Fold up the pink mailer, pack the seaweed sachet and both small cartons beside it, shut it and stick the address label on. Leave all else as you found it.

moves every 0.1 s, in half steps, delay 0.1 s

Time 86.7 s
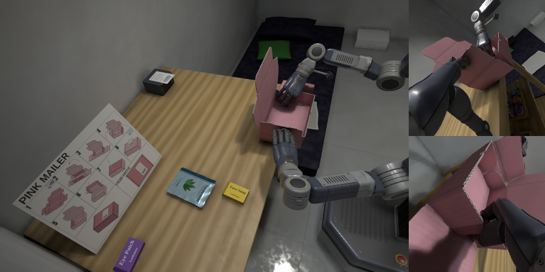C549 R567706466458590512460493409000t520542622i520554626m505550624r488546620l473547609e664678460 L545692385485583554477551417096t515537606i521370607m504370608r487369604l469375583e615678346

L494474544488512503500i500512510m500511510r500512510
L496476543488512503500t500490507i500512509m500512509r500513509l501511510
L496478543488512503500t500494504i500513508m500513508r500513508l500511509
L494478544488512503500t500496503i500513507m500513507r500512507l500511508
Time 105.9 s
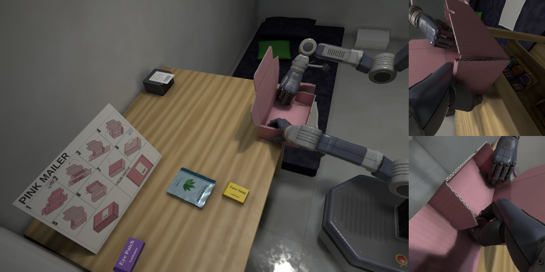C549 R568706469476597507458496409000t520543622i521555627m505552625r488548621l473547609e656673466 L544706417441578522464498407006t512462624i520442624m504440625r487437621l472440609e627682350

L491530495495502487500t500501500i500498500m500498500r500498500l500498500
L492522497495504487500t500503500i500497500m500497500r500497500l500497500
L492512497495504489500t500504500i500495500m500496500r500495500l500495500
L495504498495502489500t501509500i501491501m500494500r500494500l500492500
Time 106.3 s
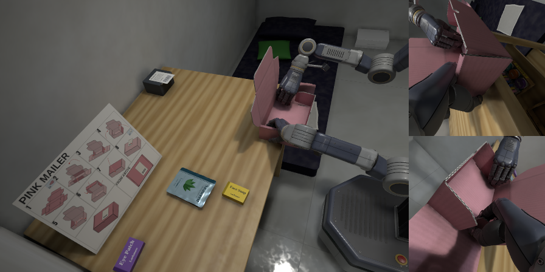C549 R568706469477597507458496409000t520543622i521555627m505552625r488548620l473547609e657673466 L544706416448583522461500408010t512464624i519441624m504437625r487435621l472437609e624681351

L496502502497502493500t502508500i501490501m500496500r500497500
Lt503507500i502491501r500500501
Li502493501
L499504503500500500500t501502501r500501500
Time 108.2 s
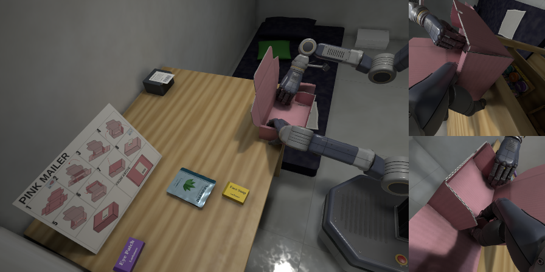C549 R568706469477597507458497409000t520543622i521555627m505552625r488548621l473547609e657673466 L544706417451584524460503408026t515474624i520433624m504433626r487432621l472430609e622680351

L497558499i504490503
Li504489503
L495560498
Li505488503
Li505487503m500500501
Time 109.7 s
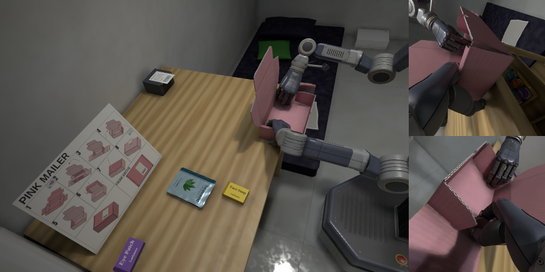C549 R568706469477597507458496409000t520543622i521555627m505552624r488548620l473547609e657673466 L544706416459585533455512411033t515474624i525422628m504431626r487431621l472430609e620679352

L496484495508508494500i497507499
L497488499i495513498
L499496503i495513498m500504499r501502500
L499500503502500499500
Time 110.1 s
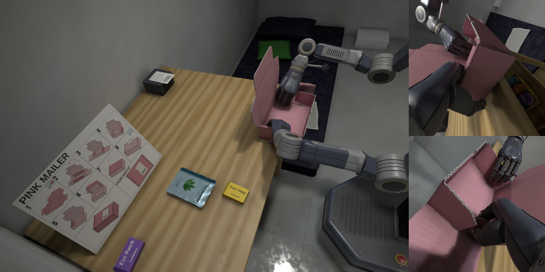C549 R568706469477597507458497409000t520543622i521555627m505552624r488548620l473547609e657673466 L544703415463585538452518414029t515474624i522428626m505431626r487431622l472430609e617678353

hold
Lm500504499r500501500
Li500502500
Li500502499
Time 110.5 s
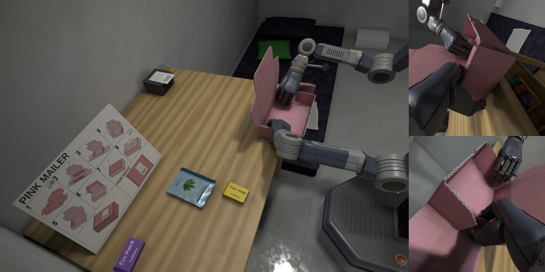C549 R568706469477597507458497409000t520543622i521555627m505552624r488548620l473547609e657673466 L544703416464585539452519414027t515474624i521432626m504433625r488432622l472430609e617678353

Li500502499
Lt500496500m500502499r500505500l500504500
L499500503500502496500t500495500i500500501m500501500l500505500
L502500504502504490500t500495500i500499500m499500500r500501500l500505500
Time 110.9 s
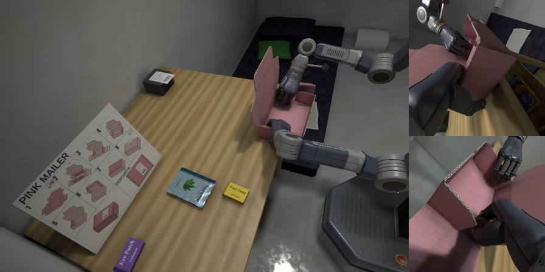C549 R568706469477597507458496409000t520543622i521555627m505552624r488548620l473547609e657673466 L544703416464585539452519414025t515473624i521432625m504433625r488433622l472431609e617678353

Lt500496500r500499499l500505500
Lt500496500l500499500
L498502501t500496500l500499500
Lt500496500m501501500
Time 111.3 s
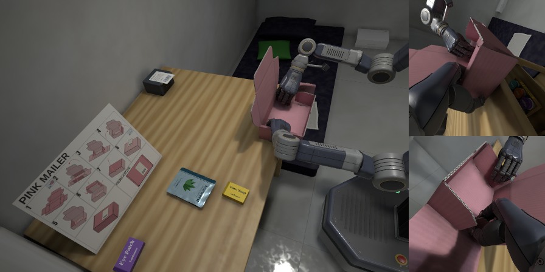C549 R568706469477597507458496409000t520543622i521555627m505552624r488548620l473547609e657673466 L545703416468586541451522416020t515467624i521431625m503432626r488433621l472434609e615677353

Lt500496500i500499500
Lt500496500
Lt499496500
Lt500500499
Lt501486495i500508499m500506498r500502500l501501500
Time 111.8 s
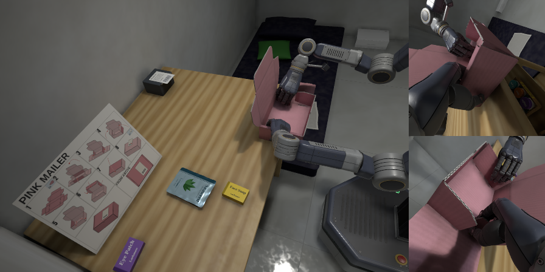C549 R568706469477597507458497409000t520543622i521555627m505552624r488548620l473547609e657673466 L545703416468586541451522416017t515462625i521430625m504432626r488433622l472433609e615677353

Lt503473487i499516496m500510496r500504499l501502500
Lt505464480i499520494m500513495r500506498l501503500
Li499514495m500509496r500505499l500504499
Li500513495m500509497l500505499
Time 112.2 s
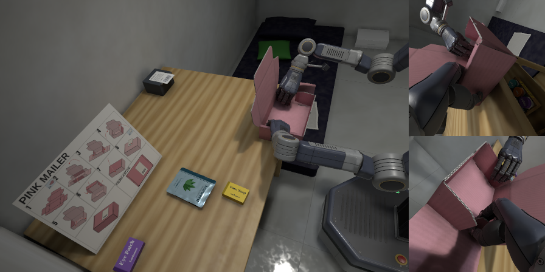C549 R568706469477597507458497409000t520543622i521555627m505551624r488548620l473547609e657673466 L544703415468586540451521415004t515457623i521438624m504437624r488435621l473433609e615677353

Lt505469482l500505499
L502500506500498500500r501504499
L500508504493492509500l500505499
L498518505485488517500r500505499
L497526503482486518500
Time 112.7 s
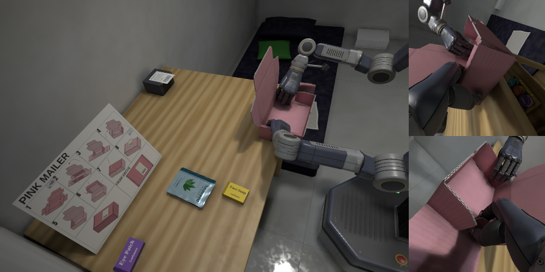C549 R568706469477597507458497409000t520543622i521555627m505551624r488548620l473547609e657673466 L544703415464585537452517414003t515456622i521438624m504437624r488436621l472434609e617678353

L495534504480484515500
L496542506479482511500t505469482i499514495l501502500
L496548506479482511500
L494550502492490512500
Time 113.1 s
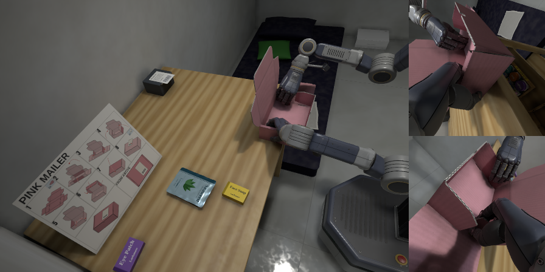C549 R568706469477597507458497409000t520543622i521555627m505552624r488548620l473547609e656672466 L544704415451583524459502409003t515455622i521438623m504437624r487436621l471436609e622680352

L494552500503500512500
L494550500502502506500
hold
hold
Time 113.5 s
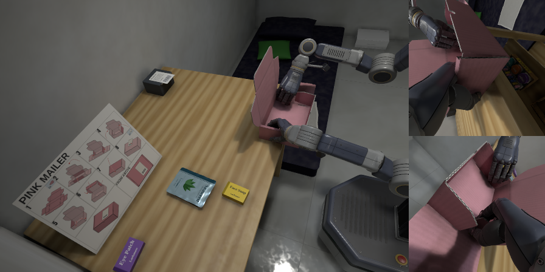C549 R568706469477597507458497409000t520543622i521555627m505552624r488548621l473547609e656672466 L544705415440577522463498407003t512455622i521438623m503437624r487436622l472436609e627682350

L494548500t507472484i500513496m501508497l501502500
L494550500t506479490i500509498m501506498r501504499
Lt505485494i500505499m501504499r501503499
L494550500t505489496i500503500m500503500
L494548500t504491497i500502500m500502500r500502500l501501500
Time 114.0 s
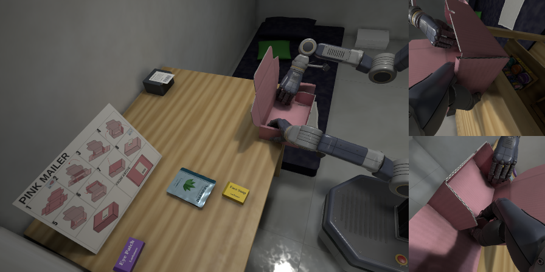C549 R568706469477597507458497409000t520543622i521555627m505552625r488548621l473547609e656672466 L544705415440577521464498407004t512456622i521438624m504436624r487436622l472436609e627682350

Lt504493498i500501500r500501500
Lt504494498i500499500m500501500
Lt504495498
L493546499t504496499
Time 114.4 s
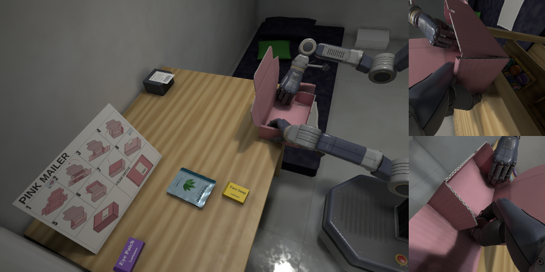C549 R568706469477597507458496409000t520543622i521555627m505552625r488548621l473547609e656672466 L544706416441579520464497407006t512458623i521437624m504436625r487436622l472437609e627681350

L493552499i500498501
L495558498t503496499
hold
L492558497
hold
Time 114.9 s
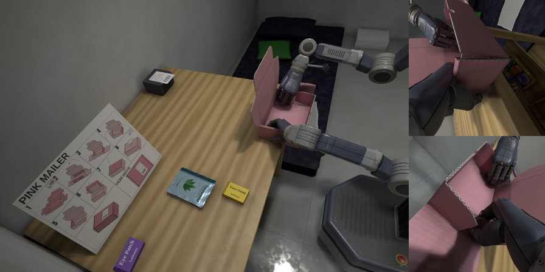C549 R568706469476597507458496409000t520543622i521555627m505552625r488548621l473547609e656672466 L544706416442579520464498407006t513459623i520438623m504437625r487436621l472437609e626681350

hold
L492548497497502499500t501498499i500498501
L493540499498504494500t500499500i500501500
L493530499497506493500t500502500i500498500m500498500r500498500l500498500
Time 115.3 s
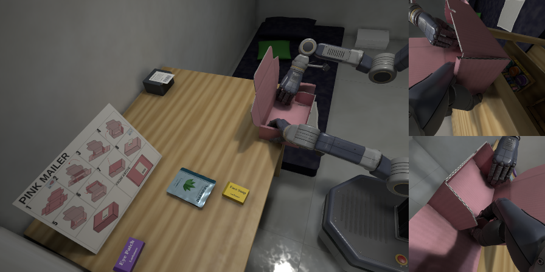C549 R568706469477597507458496409000t520543622i521555627m505552625r488548621l473547609e656672466 L544706416444580520464498407007t513460623i519439623m504437625r487437621l473437609e626681351

L493520499497504493500t500502500i501496501m500496500r500496500l500497500
L494510500499504492500t500503500i501494501m500495500r500495500l500495500
L494502502500504489500t500503500m500497500r500497500l500496500
L496500502t500503500i500494501m500501500r500499500
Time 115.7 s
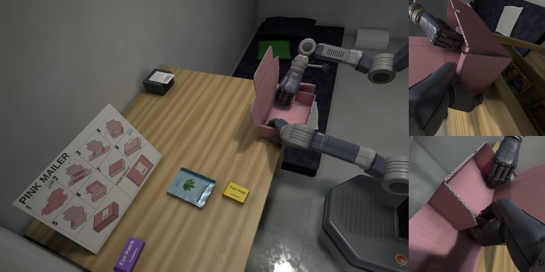C549 R568706469477597507458496409000t520543622i521555627m505551624r488548620l473547609e657673466 L544706416450584521461499408013t513463623i520437623m504433625r487433621l472433609e623680352

Li500496501m500501500
hold
Lm500501500
Li500501500m500502500
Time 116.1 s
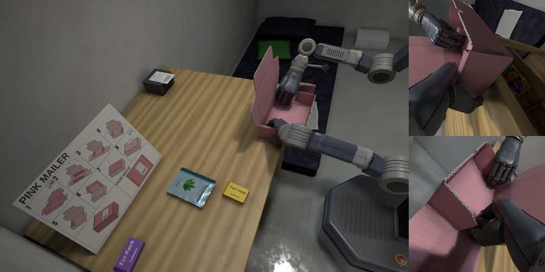C549 R568706469477597507458497409000t520543622i521555627m505551624r488548620l473547609e657673466 L544706416451585521461500408018t513465623i520432624m504433625r487432621l472432609e621680352

hold
L499506503
L499514503m500503499
L499524503i500501500
L498532501
L497538499
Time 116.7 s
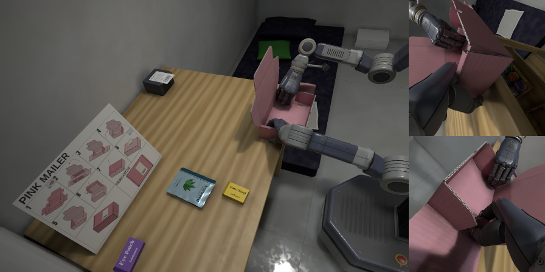C549 R568706469477597507458497409000t520543622i521555627m505552624r488548620l473547609e657672466 L544707417451584522461502408016t513465623i519434623m504434625r487432621l472432609e622680352

L497540499i501499501
hold
Li502498502
Li502497502
Lm501500500
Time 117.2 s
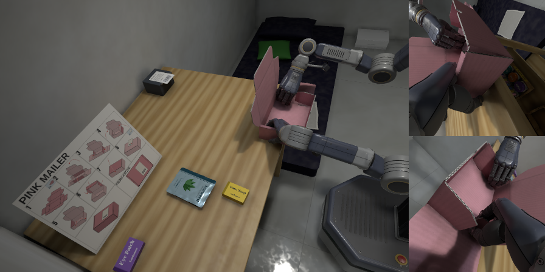C549 R568706469477597507458497409000t520543622i521555627m505552624r488548620l473547609e657672466 L544707417451584523461503408015t513465623i519435622m504435624r487432621l472432609e622680352

Li502496503m500499500
L497540497i503496503
L497546497
L497554497i503495503
hold
L496556495i503493503
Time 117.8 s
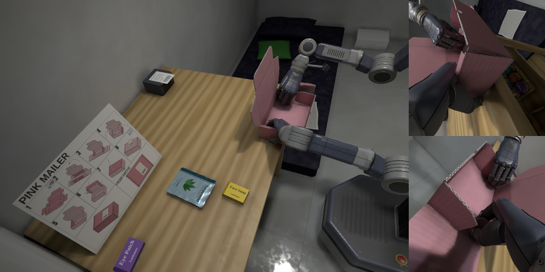C549 R568706469477597507458497409000t520543622i521555627m505552625r488548621l473547609e656672466 L544707417451584524461503408015t513465623i519436622m504434624r487432621l472432609e622680352

hold
Li503492504
Li503492504
Li503491504
L496554495
L496546495494504496500i503490504
L496536495500506494500
L498526494501508493500i504489504
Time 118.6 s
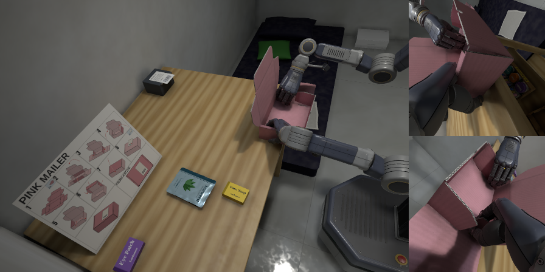C549 R568706469477597507458496409000t520543622i521555627m505552625r488548621l473547609e656672466 L544707417452584525460505409015t513465623i519435623m504434624r487432621l472432609e621680352

L498516494503508492500
L498506496507508491500
L498498494508510492500
L496488495510510494500i502495500
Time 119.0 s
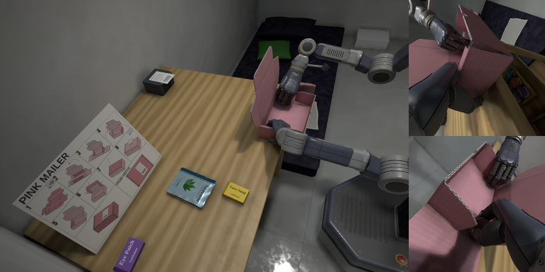C549 R568706469477597507458496409000t520543622i521555627m505552624r488548620l473547609e657673466 L544706416458585531456511411019t513465623i522429626m504432625r487432621l472432609e619679352

L496482495510508494500i498505498m500503499
L497488499507506497500i497511497r500501500
Li497512497m500504499
Li498510498
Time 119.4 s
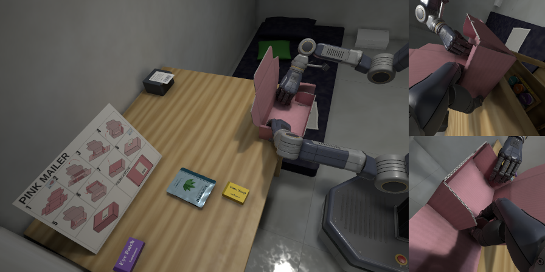C549 R568706469477597507458497409000t520543622i521555627m505551624r488548620l473547609e657673466 L544703416463585538452518414019t513465623i522430625m503432625r487432622l472431609e617678352

Li499508498
Li499508498m501502499
Li500507498m500501500
Li500507498m500499500
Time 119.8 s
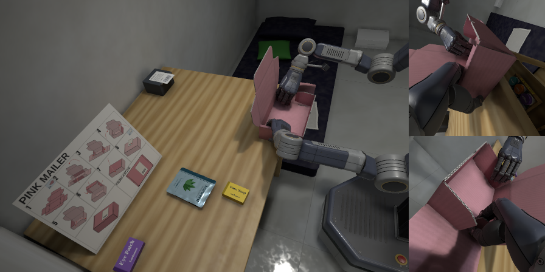C549 R568706469477597507458497409000t520543622i521555627m505551624r488548620l473547609e657673466 L544703416463585539452518414014t513465623i520437624m504435624r487433621l472432609e617678352

hold
L501500502499500498500t502499501i501495502m500503501r500505500l500505500
L501500502501502493500i501494502m500503501
L502500504502504490500t502498501i501494502m500504501r500505500l500505500
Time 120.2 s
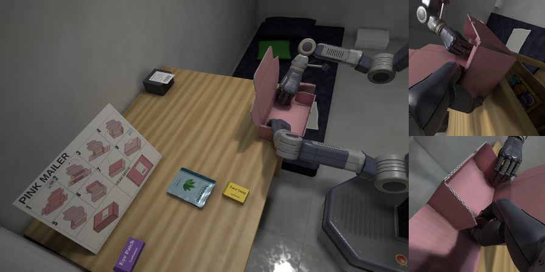C549 R568706469477597507458497409000t520543622i521555627m505551624r488548620l473547609e657673466 L544703416464585539452519415014t514465624i520436625m504436625r487435622l472434609e617678352

L499502503t501496500m500499499r500500499l500500499
Lt501496500m500499499r500499500l500499500
Lt500499500i500501500m500502500r500501500l500501500
Lt501489496i500508498m501507499r500502499l500501500
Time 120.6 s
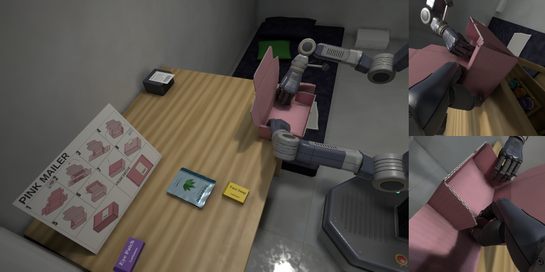C549 R568706469477597507458497409000t520543622i521555627m505551624r488548620l473547609e657673466 L544703416468586540451521416014t515462625i521432626m504435625r487435622l472434609e615677353

Lt503475488i499516495m501512496r501505498l500503499
Lt505464479i499520492m501513494r501507498l501504499
Lt505467481i499515494r501505499
hold
Lm500511496r500505498
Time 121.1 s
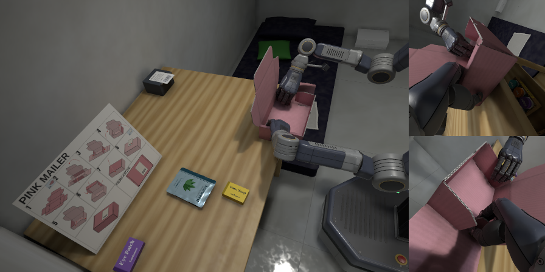C549 R568706469477597507458497409000t520543622i521555627m505551624r488548620l473547609e657673466 L544703416468586540451521416004t515458623i520440624m504439625r488437621l472435609e615677353

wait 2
L498504505496496512500t505471484i501513495m501510495
L496508506493492525500t504476488i501510497m501508496r501504499
L496510506494490526500t503480491i500508498m500507497r500503499l500503500
L493514505493490525500t502483492i499507498
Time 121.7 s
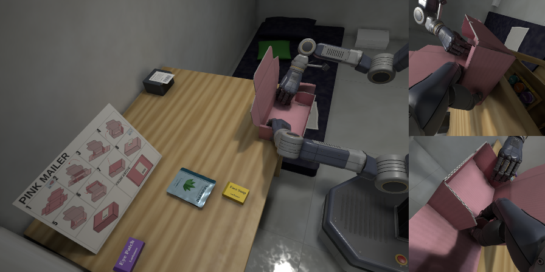C549 R568706469477597507458497409000t520543622i521555627m505551624r488548620l473547609e657673466 L544703416459583537451514414003t516458623i521440624m505439625r488438621l472436609e618678352

L492518506494490522500t501485493i499506498r500503499
L492520506494490518500t501487495i500506498m500507498l501503499
L493524505495488515500t501488495m501506498
L492528506495490515500t501488496i500505499
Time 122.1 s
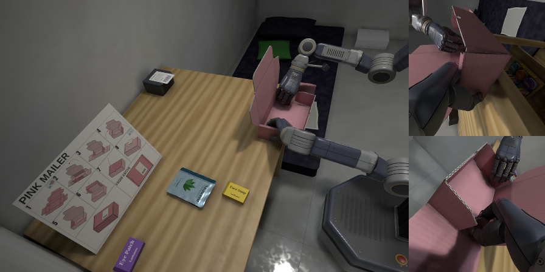C549 R568706469477597507458497409000t520543622i521555627m505551624r488548620l473547609e657672466 L543704416444577531455503411004t515458622i520439624m504439625r487438621l472437609e624681350

L491528504496492510500i500504499l501501500
L490532502t502487495m500505499r500501500l500500501
L490534502498498505500
L490538502498498505500m500504499
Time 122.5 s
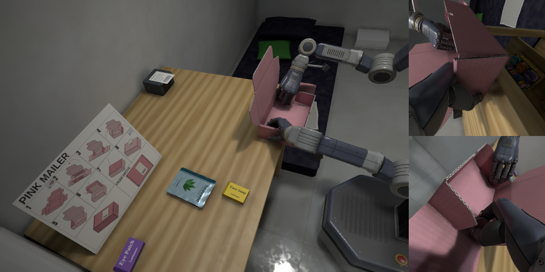C549 R568706469477597507458497409000t520543622i521555627m505551624r488548620l473547609e657672466 L543704417436572527460498408005t515459623i521439624m504439625r487438621l472438609e628682349

Ll500502500
hold
L490538502500500504500
hold
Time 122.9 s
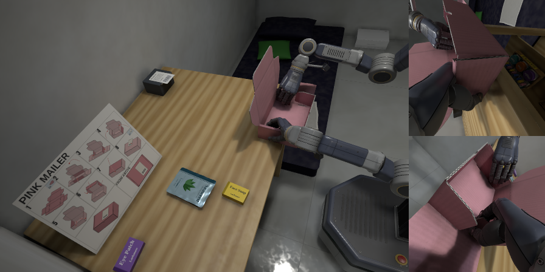C549 R568706469477597507458497409000t520543622i521555627m505551624r488548620l473547609e657672466 L543704417435572525461497408005t515459623i521439624m504439625r487438621l472439610e628682349

hold
L491542499t502488496
L491546499t502489496i500502499
L493550499t502490497i500502500
L493552499t502491497m500503499
L495556498i500501500
L494560496t502491497
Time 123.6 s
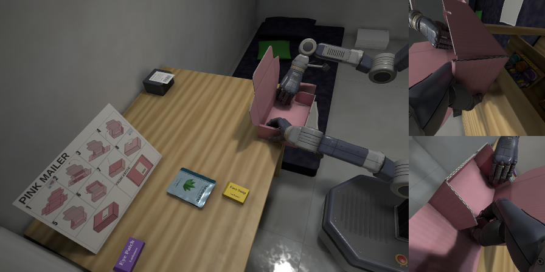C549 R568706469477597507458496409000t520543622i520555627m505551624r488548620l473547609e656672466 L543705417435572525462497408005t514459623i521439624m504439625r487438621l472439610e628682349

hold
Lt502492497
hold
hold
hold
